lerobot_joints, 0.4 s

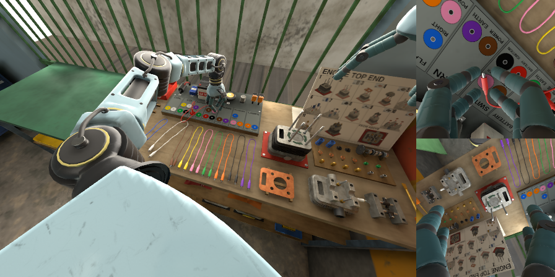R joints 126 -11 -126 24 -38 107 121, 548 -24 1228, 0 0 -100, 0 100 0, 112, tips 19 -66 131, 19 66 131, -19 66 131, -19 -66 131. L joints 90 47 -111 51 -70 76 157, 564 414 887, -5 -11 -99, -92 40 0, 14, tips 19 15 131, 19 -15 131, -19 -15 131, -19 14 131. Torso joints 709. Base. Head 43 54. Camera 109 52 1399, 43 40 -81, 68 -74 0
{"right_j1.pos": 126.0, "right_j2.pos": -11.4, "right_j3.pos": -126.1, "right_j4.pos": 23.7, "right_j5.pos": -37.9, "right_j6.pos": 107.3, "right_j7.pos": 121.5, "right_grip.pos": 100, "right_thumb_x.pos": 18.6, "right_thumb_y.pos": -65.9, "right_thumb_z.pos": 131.2, "right_index_x.pos": 18.6, "right_index_y.pos": 65.7, "right_index_z.pos": 131.2, "right_middle_x.pos": -18.6, "right_middle_y.pos": 65.7, "right_middle_z.pos": 131.2, "right_ring_x.pos": -18.6, "right_ring_y.pos": -65.7, "right_ring_z.pos": 131.2, "left_j1.pos": 89.9, "left_j2.pos": 47.0, "left_j3.pos": -110.8, "left_j4.pos": 50.7, "left_j5.pos": -69.9, "left_j6.pos": 76.4, "left_j7.pos": 156.5, "left_grip.pos": 12, "left_thumb_x.pos": 18.6, "left_thumb_y.pos": 15.1, "left_thumb_z.pos": 131.3, "left_index_x.pos": 18.6, "left_index_y.pos": -15.0, "left_index_z.pos": 131.0, "left_middle_x.pos": -18.6, "left_middle_y.pos": -14.6, "left_middle_z.pos": 130.9, "left_ring_x.pos": -18.6, "left_ring_y.pos": 14.3, "left_ring_z.pos": 131.0, "t1.pos": 708.8, "forward.pos": 0.0, "left.pos": 0.0, "turn_left.pos": 0.0, "pan.pos": 42.6, "tilt.pos": 53.7}

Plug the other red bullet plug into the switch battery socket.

{"right_j1.pos": 126.0, "right_j2.pos": -11.4, "right_j3.pos": -126.1, "right_j4.pos": 23.7, "right_j5.pos": -37.9, "right_j6.pos": 107.3, "right_j7.pos": 121.5, "right_grip.pos": 100, "right_thumb_x.pos": 18.6, "right_thumb_y.pos": -65.8, "right_thumb_z.pos": 131.2, "right_index_x.pos": 18.6, "right_index_y.pos": 65.7, "right_index_z.pos": 131.2, "right_middle_x.pos": -18.6, "right_middle_y.pos": 65.7, "right_middle_z.pos": 131.2, "right_ring_x.pos": -18.6, "right_ring_y.pos": -65.7, "right_ring_z.pos": 131.2, "left_j1.pos": 85.5, "left_j2.pos": 44.4, "left_j3.pos": -110.0, "left_j4.pos": 45.1, "left_j5.pos": -67.8, "left_j6.pos": 74.6, "left_j7.pos": 155.1, "left_grip.pos": 5, "left_thumb_x.pos": 18.6, "left_thumb_y.pos": 9.2, "left_thumb_z.pos": 131.4, "left_index_x.pos": 18.6, "left_index_y.pos": -10.1, "left_index_z.pos": 131.1, "left_middle_x.pos": -18.6, "left_middle_y.pos": -9.8, "left_middle_z.pos": 130.9, "left_ring_x.pos": -18.6, "left_ring_y.pos": 9.6, "left_ring_z.pos": 131.0, "t1.pos": 708.8, "forward.pos": 0.0, "left.pos": -0.1, "turn_left.pos": 0.0, "pan.pos": 42.6, "tilt.pos": 53.7}
